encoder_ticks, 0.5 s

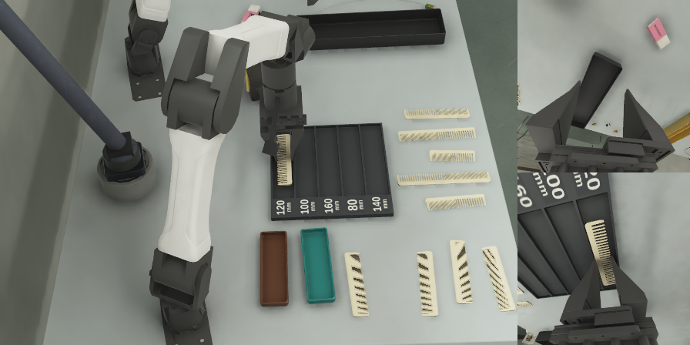R joints 54 28 92 60 90 -25, 280 -32 26, 1 0 -100, -98 19 -1, 24. L joints 0 25 73 82 89 3, 398 293 127, 0 -2 -100, -5 100 -2, 75. Camera 116 -976 1110, 8 64 -76, 98 -19 -6
2662,2363,3093,2734,3076,1763,24,2049,2328,2881,2981,3057,2081,75

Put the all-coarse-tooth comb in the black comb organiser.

2662,2369,3110,2715,3075,1758,21,2049,2328,2881,2981,3057,2081,75
